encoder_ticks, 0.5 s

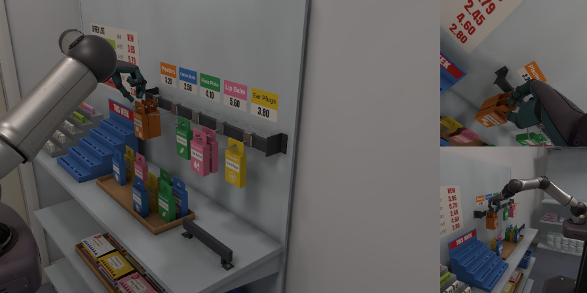R joints -14 57 72 68 -106 89 72, 596 368 305, 24 -28 -93, 97 2 24, 13, tips 15 33 124, 24 61 125, 7 61 125, -10 40 66, -22 39 59. Torso joints 680. Base. Camera -1 -759 642, 60 71 -37, 77 -64 1
1894,2692,2865,2819,845,3062,2866,13,15,33,124,24,61,125,7,61,125,-10,40,66,-22,39,59,680,0,0,2048

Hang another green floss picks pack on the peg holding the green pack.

2069,2620,2965,3077,926,3089,2964,14,15,32,124,24,61,125,7,61,125,-10,40,65,-21,39,59,680,0,0,2048
